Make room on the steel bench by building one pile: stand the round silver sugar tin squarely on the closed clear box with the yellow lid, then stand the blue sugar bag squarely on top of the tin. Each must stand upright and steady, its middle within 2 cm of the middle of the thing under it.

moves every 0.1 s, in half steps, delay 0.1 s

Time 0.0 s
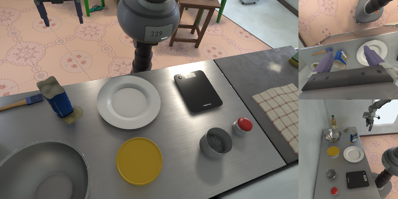C557 R439597385500600500594500534094e486486433

hold
R509502496
R521506488498500500486
R547514472494500499500
R575524455493500496472
R599530440491498496500
R616536431489498495486
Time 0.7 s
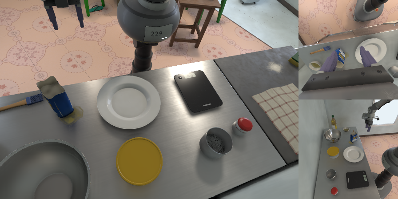C557 R445599382500600498594500534066e488486432

R621538426487498495500
R625538427487500495486
R625538427487500495500
R625538427487498495500
R625538427487498495500
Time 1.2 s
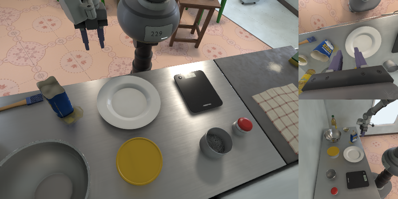C557 R468606368503599491594500534038e493487426

R623538427487498495500
R623538427487498495500
R625536427487500495500
R625538427487500493500
R625538427487500493500
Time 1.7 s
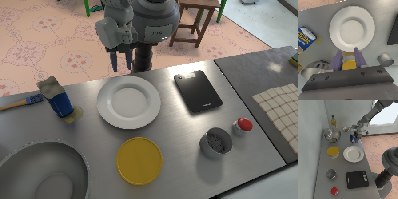C557 R492614353506598482594500535038e500491416

R623538425487498495500
R623538425487498495500
R623536425487498495500
R623536427485498495500
R623536427485498495500
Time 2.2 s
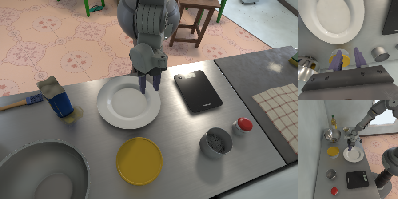C557 R517622338510596475593500536038e510499406

R623536427485500495500
R623538425487500495500
R623538425487500495500
R623538425487498495500
R623536425485498495500
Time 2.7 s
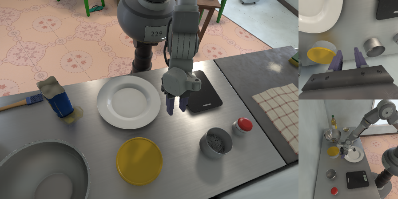C557 R541629324513593467593500536038e524509396

R623536427485498495500
R620534428487500495500
R602530439489500495500
R580522452490500498500
R550514470492500498500
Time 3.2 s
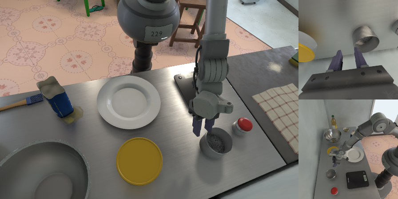C557 R565637309517590459593500537038e539523391

R524506483
hold
hold
hold
R500498500
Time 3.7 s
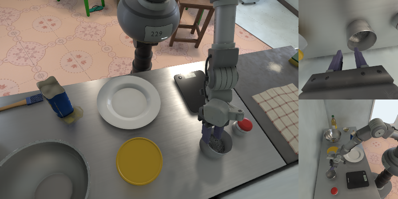C557 R571639305517588457593500537038e544528390

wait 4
R500506500
R501520496
R504544491
R507564485
R507572485
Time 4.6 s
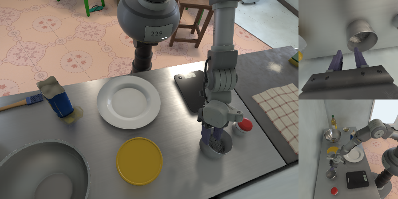C557 R571641305517588456593500537038e544530389

R507566485
R507552489
R504540491
R503524495
hold
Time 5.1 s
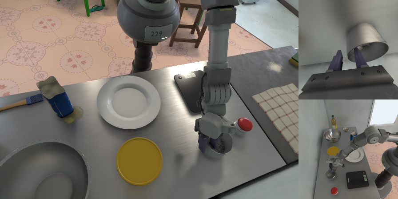C557 R573653302517588457593500537038e545542385

hold
R500500500500500500462
hold
hold
hold
hold
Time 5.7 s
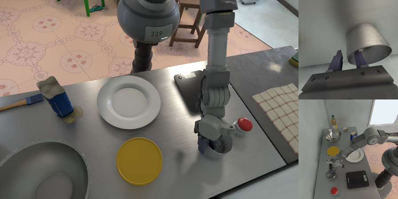C557 R573655301517588457593500537037e546544385

hold
hold
hold
hold
hold
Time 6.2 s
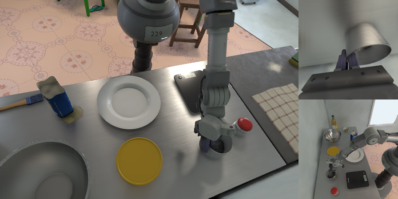C557 R573655301518588457593500537010e545544385

R498502502
hold
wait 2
R500488500
R496470499
R486440497498500502500
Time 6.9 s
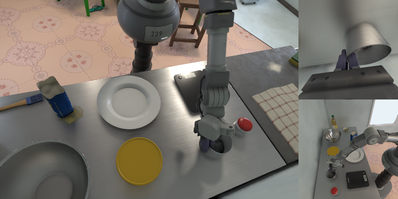C557 R573655302518589457593499537010e545543385

R473414494498504500500
R447400488500508500500
R423400485500512498500
R406412479500514500500
R400428480500516500500
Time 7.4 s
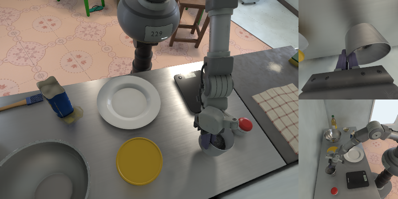C557 R566640300516588456594500534010e542532387

R414446483500514500500
R435464488
R465478492500506500500
R482488496
hold
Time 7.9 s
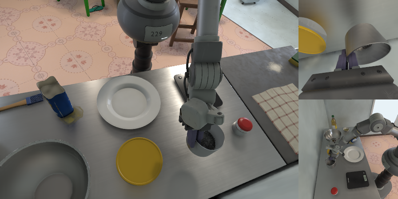C557 R551630297512588455596500527010e534524389

hold
hold
R500498500500500498500
R500498500
R488498497500502498500
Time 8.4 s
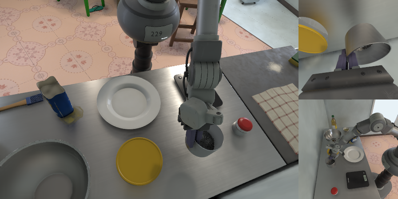C557 R550629297512588454597501526010e534524389

R472498496500504498500
R441500489502510498500
R408502482502514498500
R380504476502518498500
R367504472502520498500
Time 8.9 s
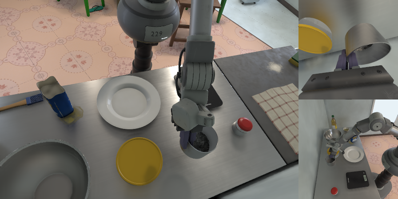C557 R543630295511589455598500522010e530525388

R361502471500522498500e444522484
R361502471502522498500e446526486
R359502471502522500500
R361504471502522500500
R374512476500520500500
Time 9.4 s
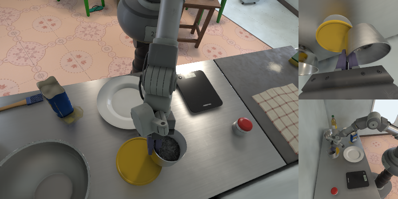C557 R516631289505589455600498508010e519529385

R400524480500516498500
R435532488
R466534495500506500500
R488526499
hold
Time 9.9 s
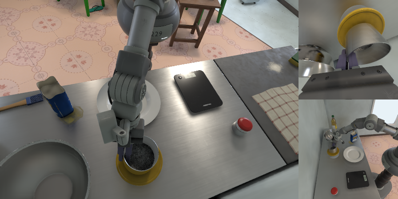C557 R497635285501590456600498498010e510538382

hold
hold
hold
hold
R500502500502500502524
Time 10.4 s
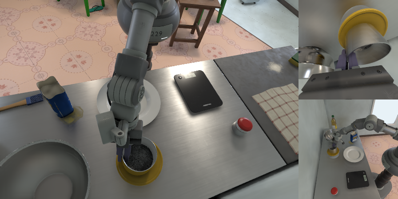C557 R497637286501589455600497497010e510539382

hold
hold
hold
hold
hold
hold
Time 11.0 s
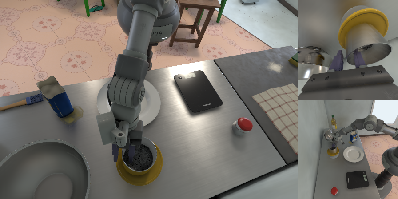C557 R497637286500590456600498497034e510539382

R499486504
R500472508498500502500
R498442516
R501416525495500503500
R499410524
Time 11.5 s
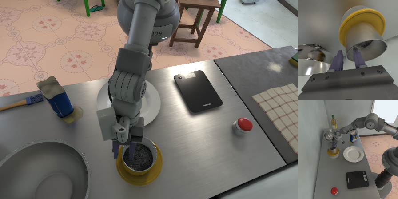C557 R497632287500589455600499497034e510535383

R502424521498500502500
R499452514498500502500
hold
R499490504
hold
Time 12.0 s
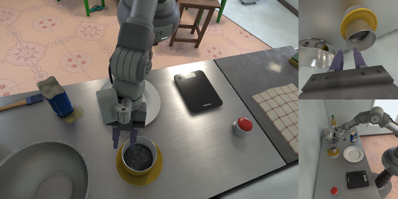C557 R497621290499588453600500497034e511523388

hold
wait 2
R488500510500496500500
R471500522500490500515
R441500544500482500500
R418498564500474500530
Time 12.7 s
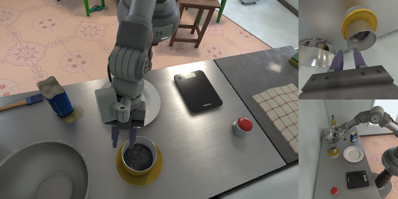C557 R496620291499588453600500499034e510522388

R398498580500468500500
R389498586500464498540
R385498591500462498527
R385498591500462498521
R385498591500462498500
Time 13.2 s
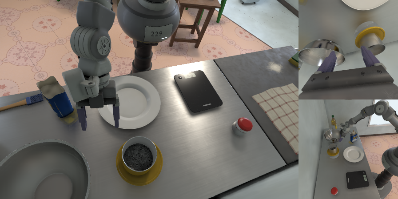C557 R477621305508588454598501519079e486516398

R383498593500462500500
R383500593500462498500
R383500593500460498500
R383500593500462498500
R383500593500462500500
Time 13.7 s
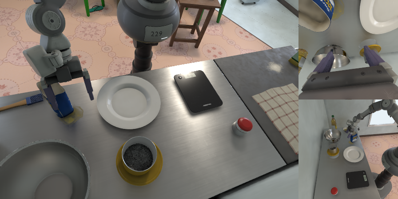C557 R454620324520588458590500544094e463517412

R384500591500464500500
R390502588500464500500
R410500572500470498500
R434500555500478498500
R462500533
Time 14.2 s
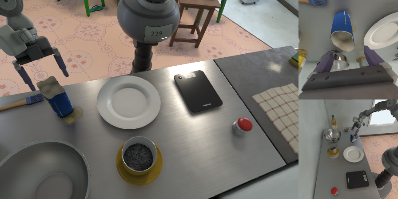C557 R431621342531588464575500566094e447524426

R482500515
hold
hold
hold
hold
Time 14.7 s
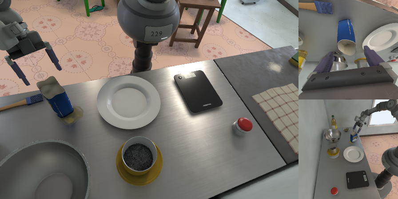C557 R427621345532588466573500568094e446525427

hold
hold
R502498500
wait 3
R503512495500498500500
R508528490500496500500
R514558483500494500500
R519584478500494500500
R520594476
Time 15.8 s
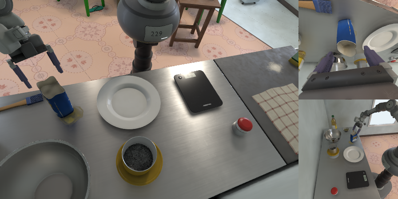C557 R429626343533588467571500570094e446530424

R521590478
R518572484
R513554489
R508534493
hold
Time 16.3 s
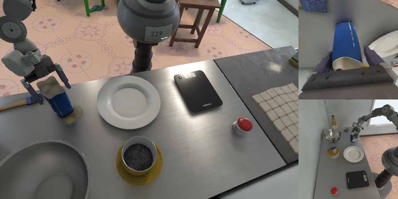C557 R432640340534588467570499571094e445539419

hold
R500500500500500502460
R500500502500500500460
R500498500500500500460
R500498500500500500460
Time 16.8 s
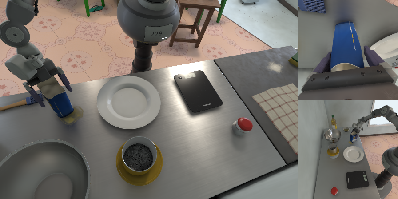C557 R433643339533588467570500571089e445540419

R500498500500500500460
R502500500500498500490
R502500502500498500490
R502500502500500500490
R502500502500500500490
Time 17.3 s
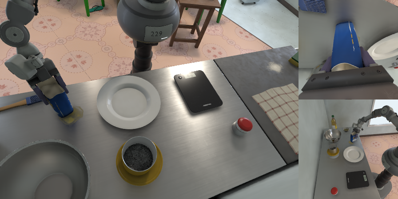C557 R432643339533588466570500571065e445540419

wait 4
R502484500
R504462501
R509424496502502500500
R517386489500504500500
R529360482500506500500
R541354472498510500500
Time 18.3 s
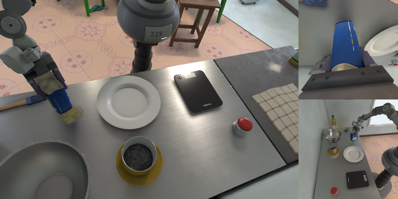C557 R434632338533588467571500570065e446534420

R558362462500514500500
R574372453500516500500
R586386443500518500500
R589400442498520500500
R574422451498518500500
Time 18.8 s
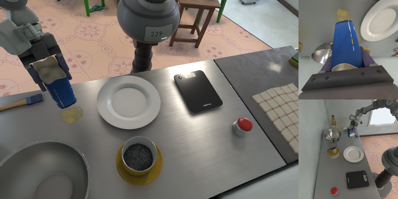C557 R446608329529589464578500562065e457516419

R555442463498514500500
R533464481
hold
hold
hold
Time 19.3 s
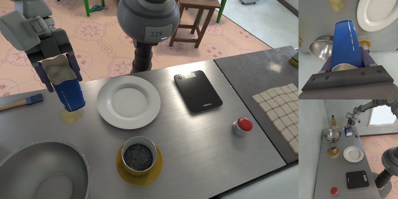C557 R455599323526588461583500556065e466509417

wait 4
R501492504
hold
hold
hold
R500492502
hold
R507492497500502500500
R519494490500504500500
R543494475500510500500
R569496456500516500500
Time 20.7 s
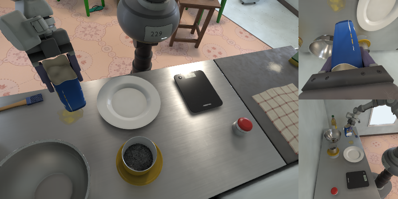C557 R456599322526588461583500556065e466509417

R593498441500522500500
R608498428500526500500
R615496423498526500500
R618496422498528500500
R619496424498528500500
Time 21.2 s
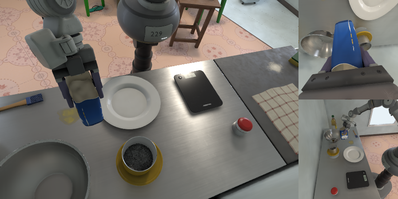C557 R473600311521589458590500543065e478508408

R619496424500528500500
R620496422500528500500
R620496422500528502500
R610502428498526502500
R593512441498522502500
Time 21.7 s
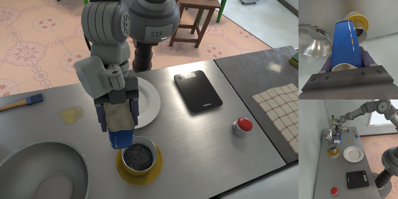C557 R496601295512589455597499525065e498512397

R566522459498516500500
R536528477
R514522491
hold
hold
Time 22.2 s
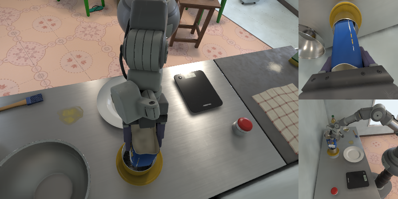C557 R509607286507588454599500515065e509519390

hold
hold
R499500504
R499500504502500500529
R500506502
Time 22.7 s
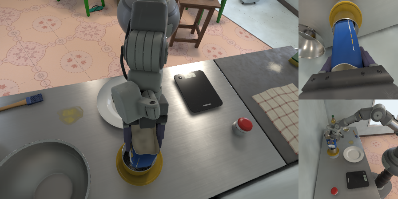C557 R509607286507588453599500515065e510519390

hold
hold
hold
hold
R502498502
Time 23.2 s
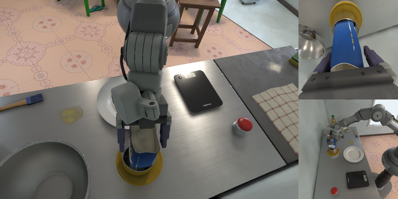C557 R509608286507588453599500515094e510519390

R501492506
R500482510
R497464522
R494440536
R490426555
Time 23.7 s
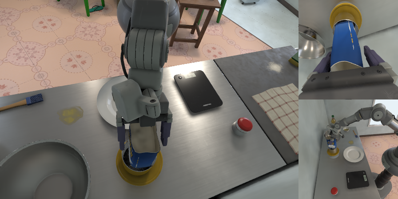C557 R509606287507588453599500515094e510517391

R487420575
R486428591
R485440597
R487456587
R491470568
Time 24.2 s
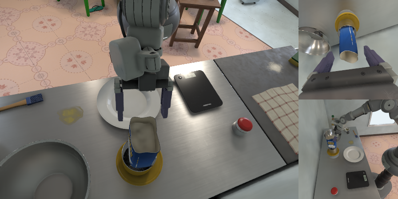C557 R507592301506588453599501515094e508501404

R494482544
hold
hold
hold
hold
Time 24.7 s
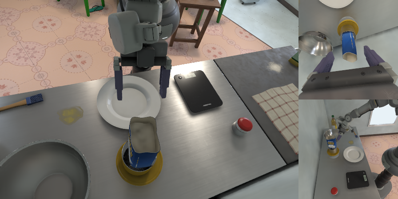C557 R506588310507588453599500515094e508494411

hold
hold
R498500500
hold
hold
R498498500
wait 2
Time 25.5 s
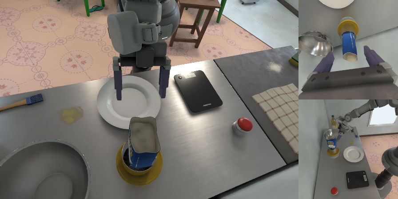C557 R505588310507588454599500515094e507494411

hold
hold
hold
hold
hold
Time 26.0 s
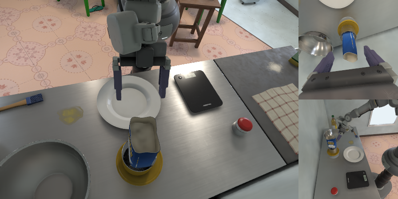C557 R505588310507588454599500515094e507494411

done
